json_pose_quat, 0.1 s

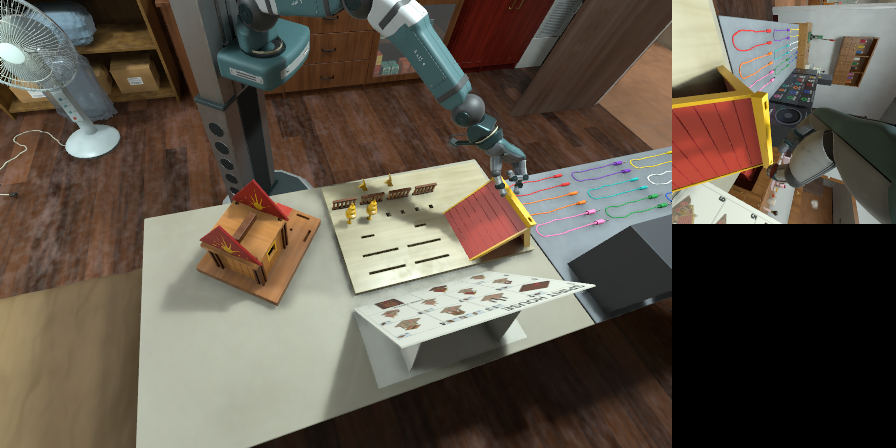R 871 -184 1012, 45 -64 -62, 83 56 3, 12, tips 15 28 125, 16 66 125, 6 44 74. Base. Camera 591 -836 1588, -14 53 -84, 93 37 8
{"arm": {"position": [0.871, -0.184, 1.012], "rotation": [0.389, 0.427, 0.794, -0.192], "gripper": 0.012, "thumb": [0.015, 0.028, 0.125], "index": [0.016, 0.066, 0.125], "middle": [0.006, 0.044, 0.074]}, "base": [0.000, 0.000, 0.000]}

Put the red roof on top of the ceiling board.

{"arm": {"position": [0.892, -0.172, 1.008], "rotation": [0.407, 0.395, 0.798, -0.203], "gripper": 0.011, "index": [0.015, 0.066, 0.125], "middle": [0.006, 0.044, 0.075]}}
